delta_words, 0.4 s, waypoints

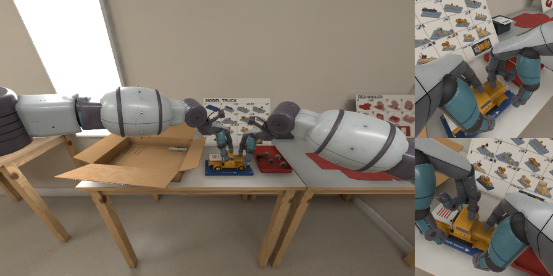R 159 378 533, -28 95 -12, -3 11 99, 33, tips 21 21 153, 22 94 154, 9 54 93. L 93 357 534, 37 90 -24, -38 -8 -92, 34, tips 21 -20 153, 21 -96 155, 9 -54 93. Base. Head 0 28. Camera 471, 0 47 88, 100 0 0

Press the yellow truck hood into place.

R down 14 tipnear 1 open 1t500499500i499503501m500500499 L down 7 away 1 tipnear 1 tipleft 1 open 1t500500500i499499500m500500500 B500500500 E501500
